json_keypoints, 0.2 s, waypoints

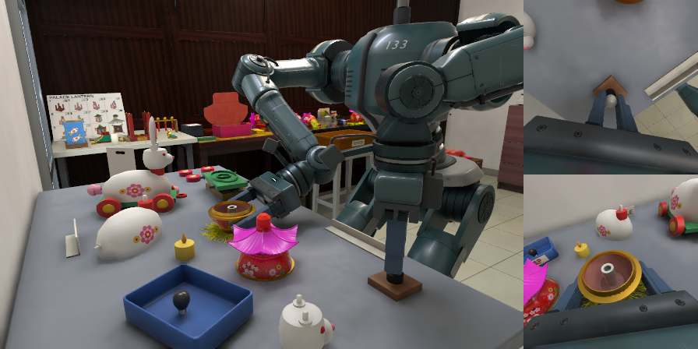R 537 45 22, 91 -15 -39, -16 -99 1, 84. L 447 329 41, -1 0 -100, -84 -54 1, 18. Base. Camera 798 576 262, -51 -82 -26, -85 53 -3
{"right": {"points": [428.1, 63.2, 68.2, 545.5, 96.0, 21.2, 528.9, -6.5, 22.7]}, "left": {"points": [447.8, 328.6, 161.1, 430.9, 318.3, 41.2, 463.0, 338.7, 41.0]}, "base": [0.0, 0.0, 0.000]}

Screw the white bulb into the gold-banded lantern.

{"right": {"points": [428.4, 62.8, 69.6, 544.6, 91.2, 21.6, 530.1, -1.6, 23.5]}, "left": {"points": [465.9, 262.8, 196.6, 451.1, 256.6, 76.7, 479.2, 268.9, 76.5]}, "base": [0.3, 0.3, 0.000]}
